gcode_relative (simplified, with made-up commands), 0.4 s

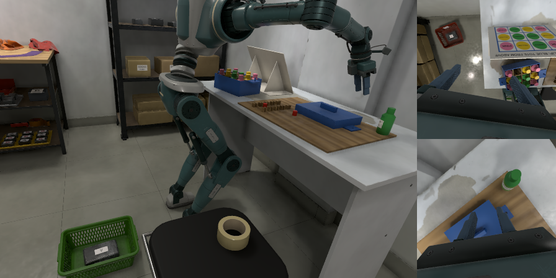R 512 -492 905, 34 -13 -93, -38 -92 -1, 44. L 482 351 1108, 1 0 -100, -26 -97 0, 110. Base. Camera -477 -1136 1119, 40 81 -43, 91 -41 7

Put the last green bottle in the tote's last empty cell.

T1 G91 G1 X31.6 Y-90.0 Z-0.2 A-0.3 B-1.7 C-11.4 S43.9
